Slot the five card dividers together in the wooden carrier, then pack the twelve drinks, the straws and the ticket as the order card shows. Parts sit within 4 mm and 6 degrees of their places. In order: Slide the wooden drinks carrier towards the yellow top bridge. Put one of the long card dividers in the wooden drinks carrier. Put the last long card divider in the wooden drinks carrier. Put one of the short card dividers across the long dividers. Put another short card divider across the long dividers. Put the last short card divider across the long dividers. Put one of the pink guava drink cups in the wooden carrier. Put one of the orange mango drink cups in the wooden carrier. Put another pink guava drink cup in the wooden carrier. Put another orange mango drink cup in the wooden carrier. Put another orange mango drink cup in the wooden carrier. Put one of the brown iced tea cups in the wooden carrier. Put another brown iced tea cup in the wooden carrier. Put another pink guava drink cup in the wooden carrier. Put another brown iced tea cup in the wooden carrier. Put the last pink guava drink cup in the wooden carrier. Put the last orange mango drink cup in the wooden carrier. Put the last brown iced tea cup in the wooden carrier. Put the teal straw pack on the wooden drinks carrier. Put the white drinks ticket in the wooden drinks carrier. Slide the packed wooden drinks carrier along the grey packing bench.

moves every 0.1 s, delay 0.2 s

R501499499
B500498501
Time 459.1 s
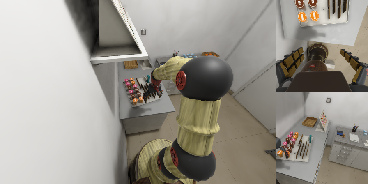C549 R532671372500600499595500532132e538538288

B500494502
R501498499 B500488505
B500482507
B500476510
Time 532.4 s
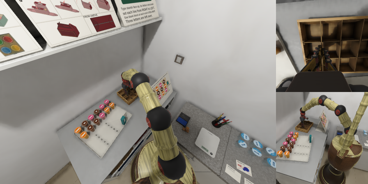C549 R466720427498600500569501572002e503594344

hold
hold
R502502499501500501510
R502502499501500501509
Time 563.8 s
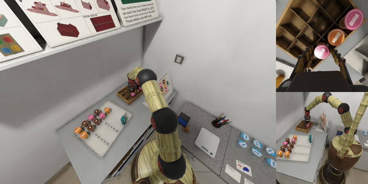C549 R485716422501600499600499502065e512584340

R495465495500500500500
R490456490
R480455483
R471462475
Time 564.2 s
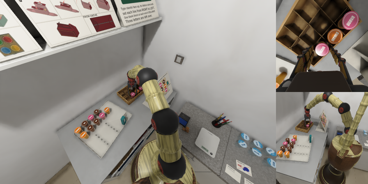C549 R483706420501600499600499502065e512577335

R462476469
R458488466
R456499464
R456505465
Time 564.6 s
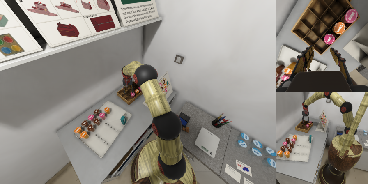C549 R472694412501600500600499502065e508570329

R457508465500500501500
R457510465
R457510465
R456511465
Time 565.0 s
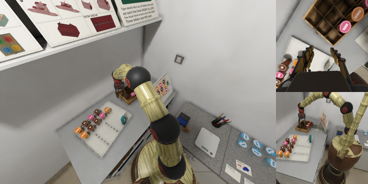C549 R454695398502600500600498502065e500568322

R457512465
R458513465
R460512467500500502500
R463512470
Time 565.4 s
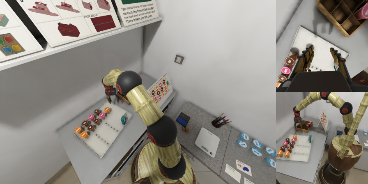C549 R436701384502600500600498502065e491570317

R473511478
R484510486
R493505494
hold
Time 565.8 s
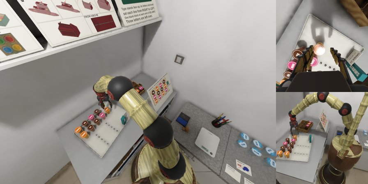C549 R421707372501600500600499502065e482574313

hold
hold
R501502499
R501507499
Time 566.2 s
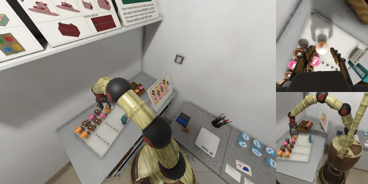C549 R419708371500600500600500502065e481575312

R501512499
R501513500
R501511499
R501508499
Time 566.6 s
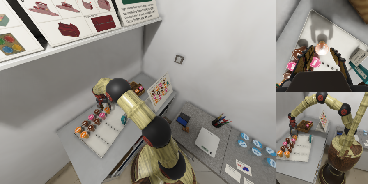C549 R419711371500600500600500502065e480577313

R502504499
R502501499
hold
R501498499500500500478
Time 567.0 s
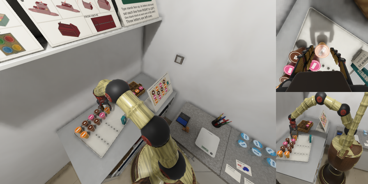C549 R419716370500600500600500502065e479579314

hold
hold
hold
hold
hold
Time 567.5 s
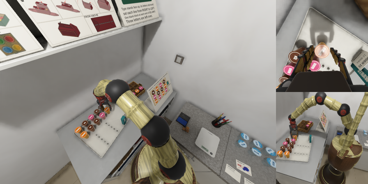C549 R419716370500600500600500502059e479579314

hold
hold
hold
hold
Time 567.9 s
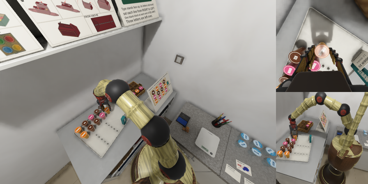C549 R419716370500600500600500502052e479579314

R501490500
R503479501
R510466506
R520459511
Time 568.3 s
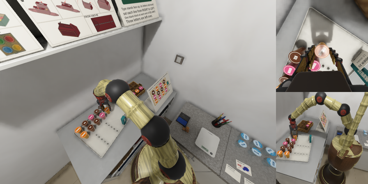C549 R419714370500600500600500502052e480577313

R532462520
R540470527
R546480532
R547485533
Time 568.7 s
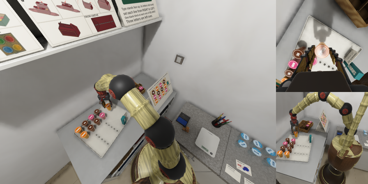C549 R426701376500600500600500502052e487570313

R548489533
R549491532
R549493532
R549493533
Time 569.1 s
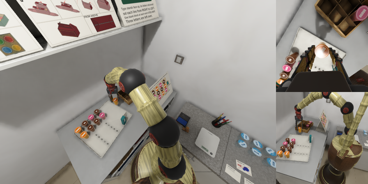C549 R444695389499600499600501502052e497567317

R547495532
R543497529500500499500
R533501521
R521502514
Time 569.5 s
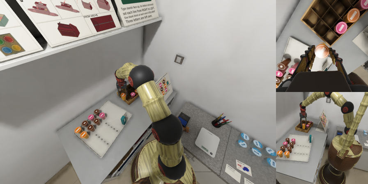C549 R463693403499600499600501502052e506567323

R510502506
hold
R501498499
hold
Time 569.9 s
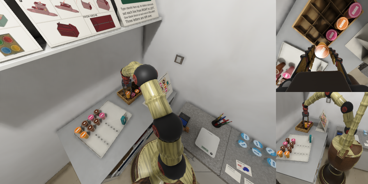C549 R473695409500600499600500502052e509569327

R502499499
R502505500
R502513500
R501522499
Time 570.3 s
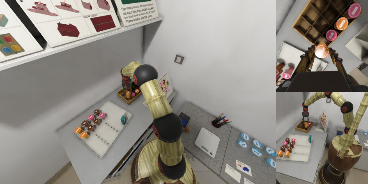C549 R473695409500600499600500502052e509569327

R501527499
R501531499
R502531499
R501524500
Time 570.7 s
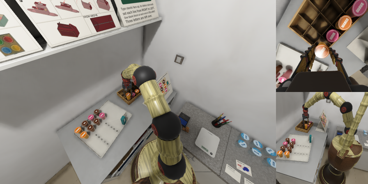C549 R473703409500600499600500502052e508573330

R501515499500500501513
R501506499
hold
hold
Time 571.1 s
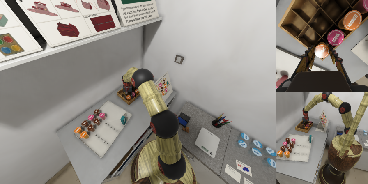C549 R473715409500600499600500502052e507579333

hold
hold
hold
hold
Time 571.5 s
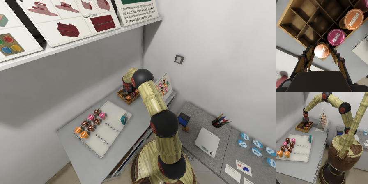C549 R473715409500600499600500502065e506579334

R501490499
R499480498
R494467493
R488461486
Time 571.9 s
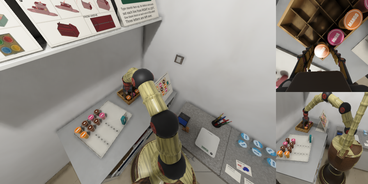C549 R473713409500600499600500502065e507579333

R476463478
R467473471
R460486466
R458495464
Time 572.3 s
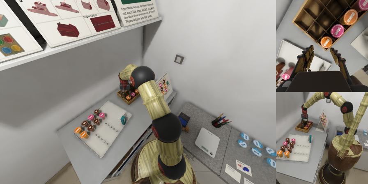C549 R465700403500600499600500502065e506570326

R458499463
R458498463
R459498463
R458497463
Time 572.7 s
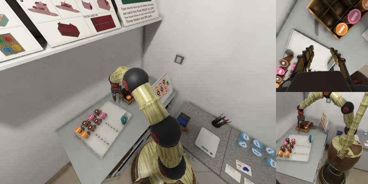C549 R446698386501600499600499502065e497567316

R458498463
R458498463
R458499463
R458498463
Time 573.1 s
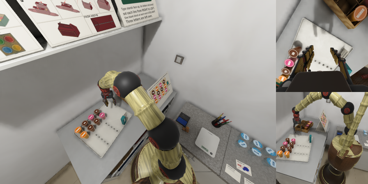C549 R428698372501600499600499502065e489567310

R458498463
R459498463
R459498463
R458497463
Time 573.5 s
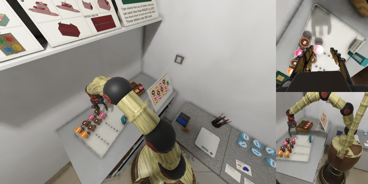C549 R413698358501600500600499502065e482568305

R458498463
R459499463
R459499463
R458500463
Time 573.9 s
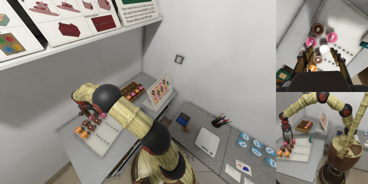C549 R395698343501600499600499502065e473571298

R459503463
R459507464
R463512467
R469518472
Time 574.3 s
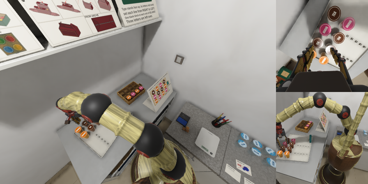C549 R378699329501600500600499502065e464577292

R480519482
R491517491
R499509497
R502502499
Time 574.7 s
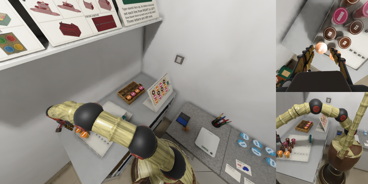C549 R367707319501600499600499502065e455586287

R502497500501500501500
hold
hold
R501505499
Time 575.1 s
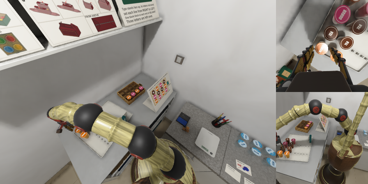C549 R366709319500600500600500502065e454587287

R501512499
R502517499
R501515500
R502509500
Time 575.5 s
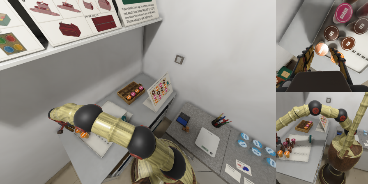C549 R366713319500600500600500502065e453590287

hold
hold
R502497499500500500478
R501498499
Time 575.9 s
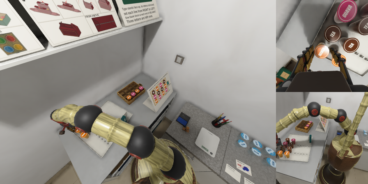C549 R367716319500600500600500502065e453591288

hold
R501498499
hold
hold
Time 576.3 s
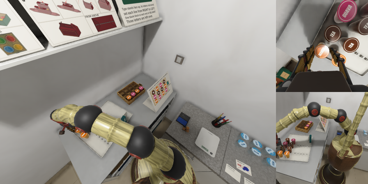C549 R366716319500600500600500502054e452592288

hold
hold
hold
hold
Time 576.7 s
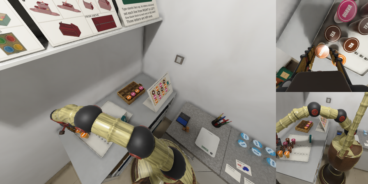C549 R366716319500600500600500502052e452591288

R502489499
R502479500
R503464501
R506454503
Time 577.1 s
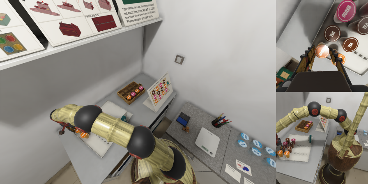C549 R367713319500600500600500502052e454589287

R510446510
R517447517
R526455525
R531464531
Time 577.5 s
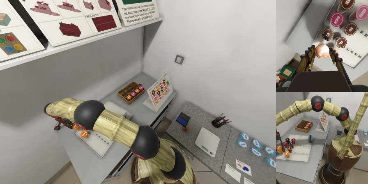C549 R369696322500600500600500502052e458581287

R536475537
R538483539
R540491540
R540495541
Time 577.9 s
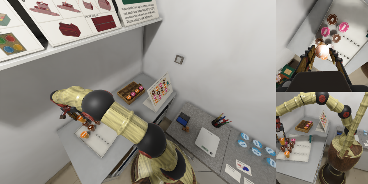C549 R383683337500600500600500502052e470570293

R540498541
R540499541
R541500541
R541500541
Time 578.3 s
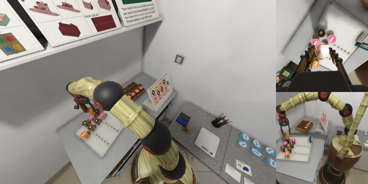C549 R397682352500600499600500502052e476567298

R541500541
R540499541
R540499541
R540500541500500499500
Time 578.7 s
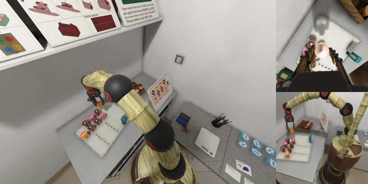C549 R413683369500600499600500502052e483566305

R540500541
R540500541
R541499541
R541499540
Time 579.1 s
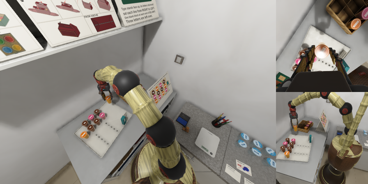C549 R428684386500600499600500502052e490567314

R540499540
R540500541501500499500
R540499541
R540500541
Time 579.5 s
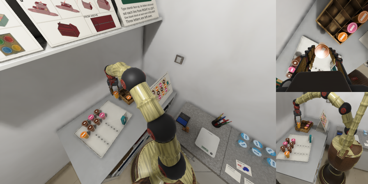C549 R446685406501600499600499502052e498571324

R540500541
R540500541
R540499540
R540500540
